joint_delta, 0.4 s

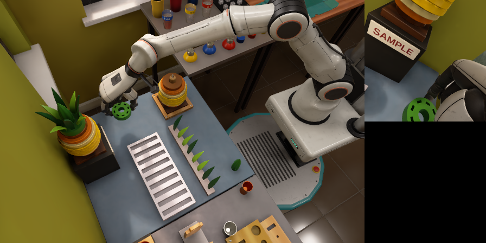R joints 26 39 79 19 34 -52, 769 -262 81, 0 0 -100, 100 -5 0, 40, tips 21 23 177, 20 107 178, 9 62 91, -14 59 81, -31 59 74. Torso joints 461. Base. Camera 793 313 982, -22 -43 -88, -92 39 4

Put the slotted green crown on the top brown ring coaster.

R519414502449616465486t503538491i505462490m500502498r500502498l500500499
